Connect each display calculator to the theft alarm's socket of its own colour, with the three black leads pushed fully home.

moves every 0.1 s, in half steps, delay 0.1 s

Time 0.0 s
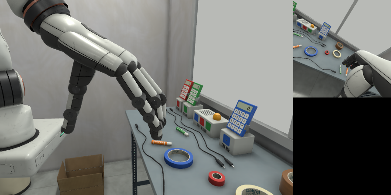C516 R484539330500600501600500504136t521485675i530648677m506649678r482650673l460647646e381446392

hold
B503503500
B510511500
B520522500
B529532500
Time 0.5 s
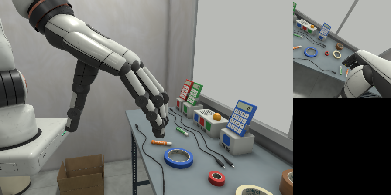C516 R487539334500600501600500504136t521484675i530648677m506649678r482650673l460647646e385446397

R504500506 B535539500
B538542500
B538543500
B535540500
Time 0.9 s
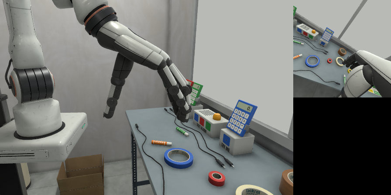C516 R502539351500600501600500504136t521484675i530648677m506649678r482650673l460647646e396446411

B530534500
B522524500
B513514500
hold
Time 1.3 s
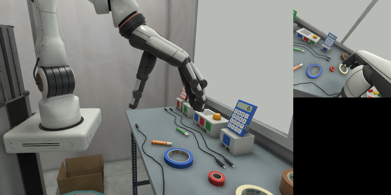C516 R513539365499600500600501504136t521484675i530648677m506649678r482650673l460647646e409446426

hold
hold
hold
hold
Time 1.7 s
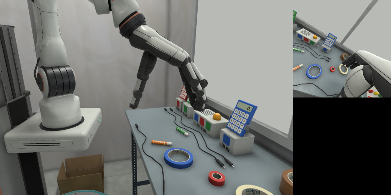C516 R513539365500600501600500504136t521484675i530648677m506649678r482650673l460647646e410446428

R500502500
R500510500e500510500
R498522500e500524500
R498534502e498536500
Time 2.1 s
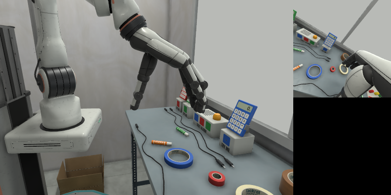C516 R513541365500600501600500504136t521484675i530648677m506649678r482650673l460647646e410446427

R500544500e500540500
R500550500e502542498
R500548500e502542498
R500540500e500540500
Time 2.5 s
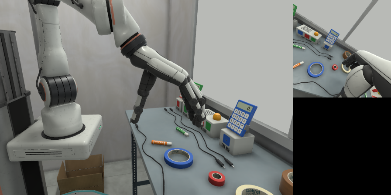C516 R513551365499600501600501504136t521484675i530648677m506649678r482650673l460647646e410455427

R498538500e500540500
R498538500e498540502
R500540500e500542500
R500536500e500542500
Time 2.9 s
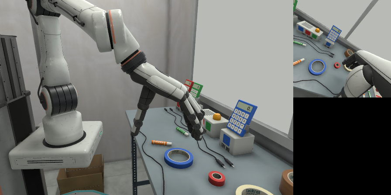C516 R513561365500600501600500504136t521484675i530648677m506649678r482650673l460647646e410466427

R500538500e498542500
R500540500e500542500
R500542500e500542500
R498538500e498542502
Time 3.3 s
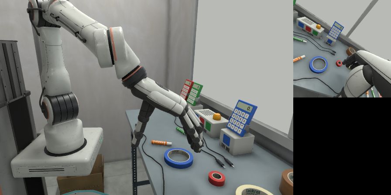C516 R513570365500600501600500504136t521484675i530648677m506649678r482650673l460647646e410476427

R498530502e496542504
R500516502e498530502
hold
R500500500
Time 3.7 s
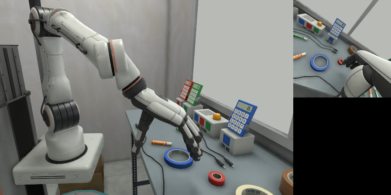C516 R513575365500600501600500504136t521484675i530648677m506649678r482650673l460647646e410482428

hold
hold
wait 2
Ri498500500m500482499r500493501l500499500
Ri495500500m500444486r500461498l502479508
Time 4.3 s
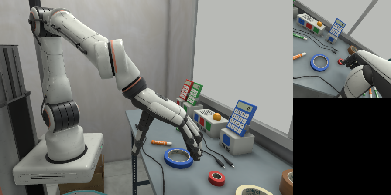C516 R513575365500600501600500504136t521484675i530648677m506649678r482650673l460647646e410482428

Ri493500499m502420452r502416467l507436502
Ri494500499m503436432r503418431l510412468
Rm503470445r502454431l507434435
Rr501490456l503474440
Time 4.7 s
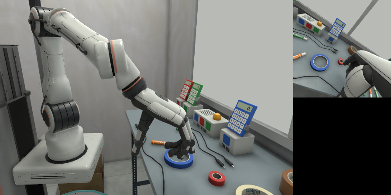C516 R513575365499600501600500504102t521484675i523648676m507568632r484567640l467581647e410482428

Rm500499493r501500485
Rm500500498r501500493l501501495
Rr501500497l501500497
hold
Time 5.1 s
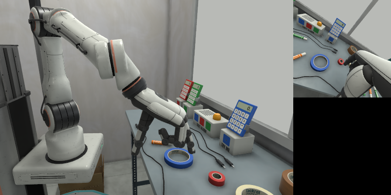C516 R513575365500600501600500504099t521484675i522648676m509562606r486557595l470555588e410482428

hold
Rl500501499
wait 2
R500500502i500498501
R502500510500502500500t500506501i500487502
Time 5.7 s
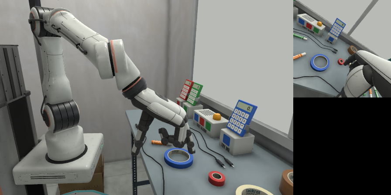C516 R513575365500600501600500504099t521484675i522648676m509562606r486557594l469556585e410482428

R505502520502506500500t500511501i500481502
R507502530502508500500t500512501
R511502538502510500500t500513500i500489500
R514504548504512500500t500513500i500488500
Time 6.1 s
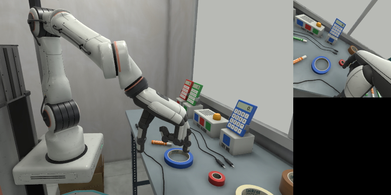C516 R515575370499600502600501499078t522496677i522629678m509562606r486557594l469556585e408482429

R516506558506514498500t500513500i500488500
R518506563506516498500t500513500i500488499
R518504567506516498500t500512500i500488490
R518506569506516498500t500510499i500488484
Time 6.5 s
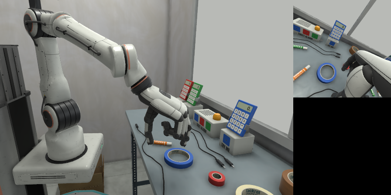C516 R518577383500600506599501488054t522512677i522614677m509562606r486557594l469556585e403482432

R518506569506518498500t500509494i501489481
R516506570506518498500t500510487i502490488
R514506572508518498500t501509484i502490494
R514506570508516496500t500504491i502491499
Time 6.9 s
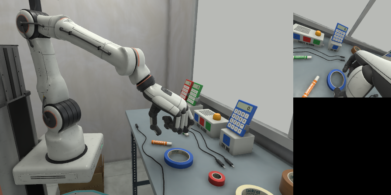C516 R522578399502600510597501474032t522526668i524598657m509562606r486557594l469556585e396483431

R514508570508516496500t501506490i501489500
R512506572508518496500t501510494i501488500
R510506572508518498500t502510495i501489500
R508508574508518498500t502508498i501494499
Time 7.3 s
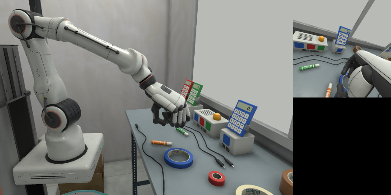C516 R525580414506599514592500462016t523536656i525585657m509562605r486557594l469556585e392484428

R508508572508518496500t501506500i501496500
R506508572508518496500t500510500i500498500
R504508572508518496500t500510500
R504508572508518496500t500500499i500499499
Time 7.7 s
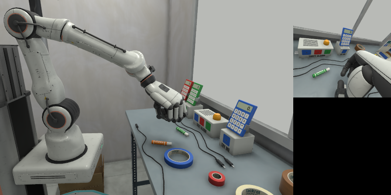C516 R527582430510598517586499449004t524546655i526580657m509562605r486557594l469556585e393484423

R502508572510518498500t501504497i501493496m500500498r500500498l501500498
R502510574510518498500t500501500i500499500m500500501r499500500l501500500
R500510572508518496500t500505501m500500501
R500508570506518496500t499504501i499503502r500500501l500500501
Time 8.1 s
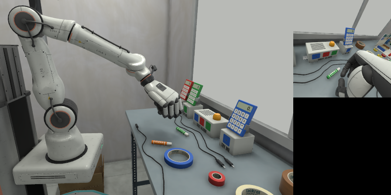C516 R528584447516597520578500437000t525550654i526578656m509561605r486557593l470556584e398483419

R498508572508516496500t500507497i501494497m500500498r500501498l500500499
R496510572508516496500t500502500i500501500m500501500r501500500l501500500
R496510572508518496500l501500500
R496508570508516496500m500500501r500500501
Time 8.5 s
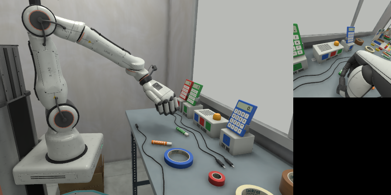C516 R528585463523595521568499427000t525555654i527577656m509562605r486557593l470556584e407482420

R494510572506516496500
R492510570506516496500
R492510572506516496500
R492508572506516496500
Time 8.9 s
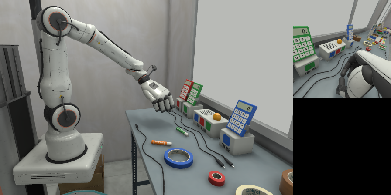C516 R527588481531593520556499417000t524554655i526580657m509562605r486557594l470556585e419482429

R490508570506516494500
R488510570506518494500
R490510570506516496500
R490508572506516496500
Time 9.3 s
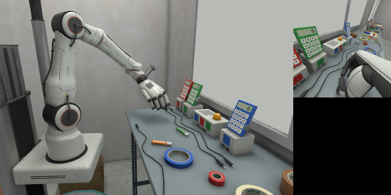C516 R525590495538591518546499411000t524554655i526580657m509562605r486557594l470556585e425483438

R490508568504516494500
R490508566504516494500
R490508560504514494500
R492506552504510496500
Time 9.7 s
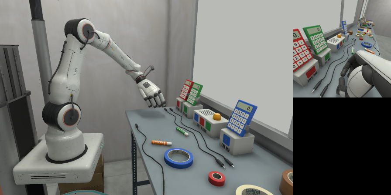C516 R523591510544588515533499406000t524554655i526580657m509562605r486557594l470556585e431488452

R493504542504508496500
R495502532504508496500
R495502522502506498500
R498500510
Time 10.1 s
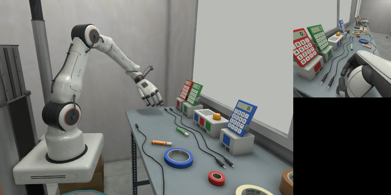C516 R522592519548587513526500404000t524554655i526580657m509562605r486557594l470556585e434492461

hold
hold
R498500498
R500500500
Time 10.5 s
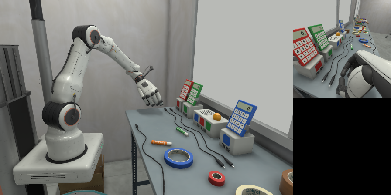C516 R522593520548587513526500403000t524554655i526580657m509562605r486557594l470556585e434493462

R508500502
R520502503500502500500
R534508507500506500500
R548512510502506500500
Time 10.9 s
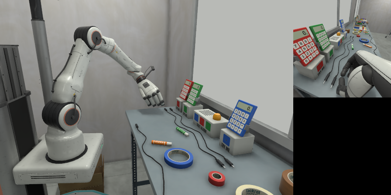C516 R525593521548587512525500403000t524554655i526580657m509562605r486557594l470556585e435494463

R550520510502506500500
R544526511500506498500
R528526507
R510522502
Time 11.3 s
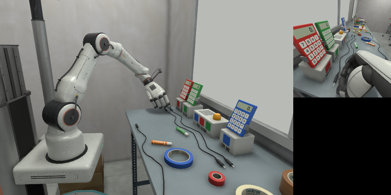C516 R536599524549587509520499402000t524554655i526580657m509562605r486557594l470556585e443501471

R500514498
R498512498
hold
hold
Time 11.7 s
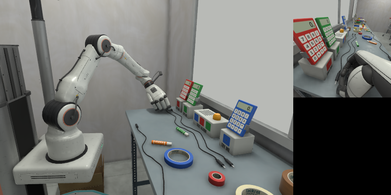C516 R536602524549587510520500402000t524554655i526580657m509562605r486557594l470556585e444502472

hold
hold
hold
R498496496
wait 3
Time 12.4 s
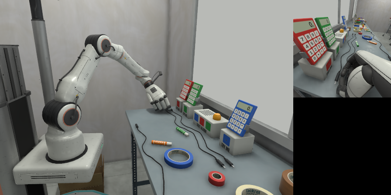C516 R536602524549587510520500402000t524554655i526580657m509562605r486557594l470556585e444501471

R498500498
R498504498
R498506498
R500506498
R498506498
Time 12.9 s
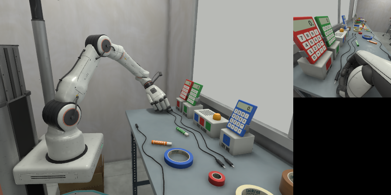C516 R536603524549587510520500402000t525554655i526580657m509562605r486557594l470556585e444502472

R498508498
R500498498
R500496496
Rt499499500
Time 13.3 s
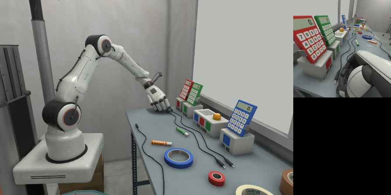C516 R536604524549587510520500402000t525554655i526580657m509562605r486557594l470556585e444502472

R498498498
hold
hold
hold
